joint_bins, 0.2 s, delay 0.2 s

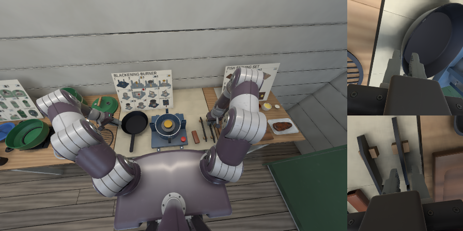R joints 22 33 38 96 0 13 -23, 376 -317 39, 0 0 -100, 1 -100 0, 24. L joints 37 46 30 75 33 49 -55, 425 351 65, 7 -47 -88, 13 -87 47, 19. Torso joints 724. Base. Camera 10 -6 805, 51 -5 -86, -10 -100 0

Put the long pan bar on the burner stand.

128 129 128 127 128 128 128 65 128 128 128 128 128 128 128 52 128 128 128 128
